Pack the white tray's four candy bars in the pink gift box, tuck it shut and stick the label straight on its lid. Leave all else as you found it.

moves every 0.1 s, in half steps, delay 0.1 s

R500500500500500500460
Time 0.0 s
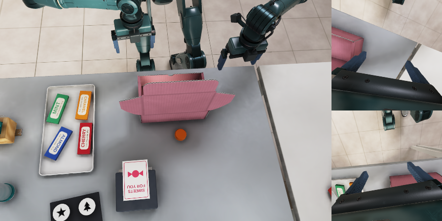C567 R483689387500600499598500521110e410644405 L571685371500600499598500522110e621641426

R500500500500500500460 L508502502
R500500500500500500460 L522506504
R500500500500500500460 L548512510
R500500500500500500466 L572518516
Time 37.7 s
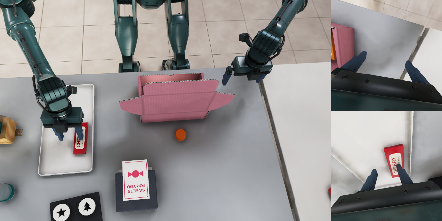C567 R433708310501594466600500504054e398647395 L577695360500600499599500510110e616645424

R534496502
R530498501
R518500500
hold
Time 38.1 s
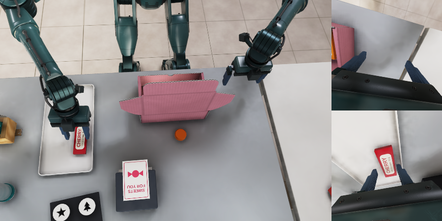C567 R439707310501594466600500504054e400647394 L578695360500600499599500510110e616645424

hold
hold
R498508500
R496518500
R496524500
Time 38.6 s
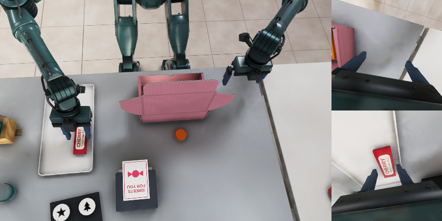C567 R439709310501594466600500504054e400648394 L578695360500600499599500510110e616645424

R498522500
hold
R502504502
hold
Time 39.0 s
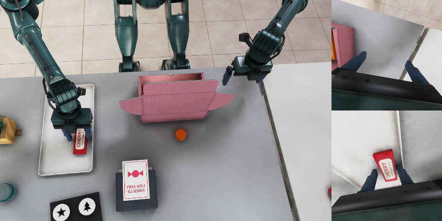C567 R439712310501594466600500504054e401649394 L578695360500600499599500510110e616645424

hold
R500500500500498500497
hold
R500500500500500500497
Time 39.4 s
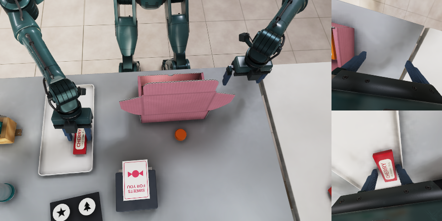C567 R439712310501594466600500505051e400649394 L578695360500600499599500510110e616645424

R500500500500500500497
R500500500500500500497
R500500500500500500497
R500500500500500500497
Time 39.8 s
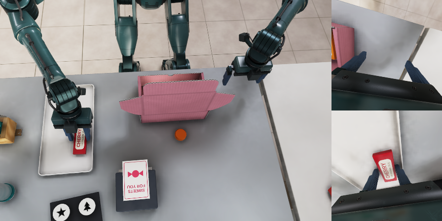C567 R439712310501594466600500505045e400649394 L578695360500600499599500510110e616645424

R500500500500500500497
R500500500500500500497
R500500500500500500497
R500498500e500492500
R500484500e500486498
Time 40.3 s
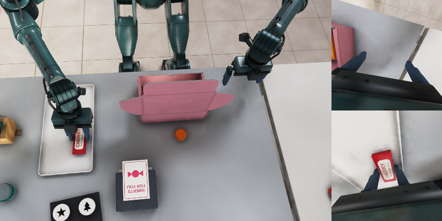C567 R439712310501594466600500505042e400649394 L578695360500600499599500510110e616645424

R502464500e498478500
R507436511
R517416526
R536422552
